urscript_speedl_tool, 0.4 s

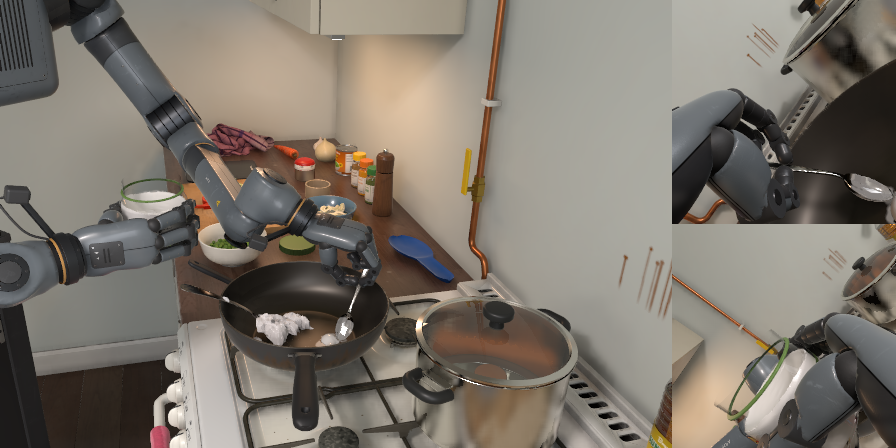R -238 345 822, 20 -1 98, 98 0 -20, 87, tips 14 -14 121, 28 91 125, 6 89 126, -17 92 121. L 62 506 915, 42 91 2, -87 39 30, 0, tips 18 -34 108, 24 -50 109, 6 -44 68, -13 -41 60. Camera 627, 1 40 92, 100 -3 0

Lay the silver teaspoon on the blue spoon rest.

speedl(in_tool([0.000, 0.000, 0.000, 0.00, 0.00, 0.00]), a=5) # right
rq_move(65) # right
set_thumb([0.000, 0.000, 0.000]) # right
set_index([0.000, 0.000, 0.000]) # right
set_middle([0.000, 0.000, 0.000]) # right
set_ring([0.000, 0.000, 0.000]) # right
speedl(in_tool([-0.016, -0.031, -0.070, 0.00, 0.00, 0.00]), a=5) # left
rq_move(255) # left
set_thumb([0.000, 0.000, 0.000]) # left
set_index([0.000, 0.000, 0.000]) # left
set_middle([0.000, 0.000, 0.000]) # left
set_ring([0.000, 0.000, 0.000]) # left
